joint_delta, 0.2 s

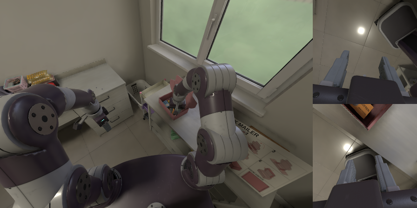R joints 1 12 31 104 -2 28 13, 427 -199 216, 10 -2 -99, -22 -98 0, 40. L joints 8 -8 29 115 0 44 -57, 337 227 295, 0 0 -100, -77 -64 0, 60. Torso joints 721. Base. Camera 15 -10 840, 62 -9 -78, -14 -99 0

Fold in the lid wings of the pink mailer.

R500501500499499501501500 L500501500499500500500500 B524543433
